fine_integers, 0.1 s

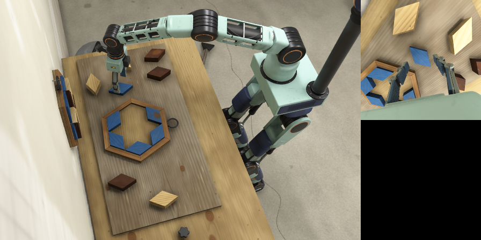R 657 -188 80, 0 0 -100, -47 -88 0, 79. Base. Camera 753 865 1509, -18 -48 -86, -96 27 5
65658,-18796,8027,-30424,7673,58,7885,0,0,0

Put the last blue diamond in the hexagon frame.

65794,-18834,6627,-30486,7689,-36,7885,-17,26,0
